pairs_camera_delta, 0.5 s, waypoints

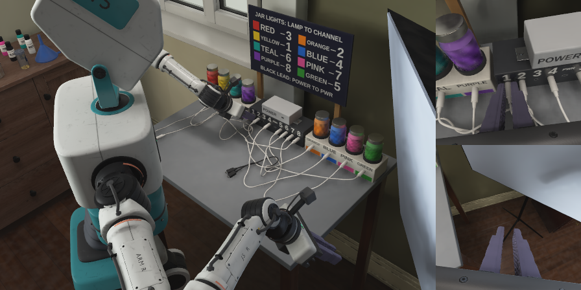R 261 250 1012, 69 44 58, 27 59 -76, 17. L 121 -109 1682, 57 21 79, 69 40 -60, 11. Base. Camera 1801, -9 -78 -62

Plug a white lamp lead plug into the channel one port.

R: position x=+0 y=+0 z=+0 rotation rx=+0.1 ry=+0.0 rz=+0.0 | L: position x=-1 y=+2 z=-1 rotation rx=-0.2 ry=+0.1 rz=+0.3 grip=+15 | base forward=+0 left=+0 turn_left=+0.0
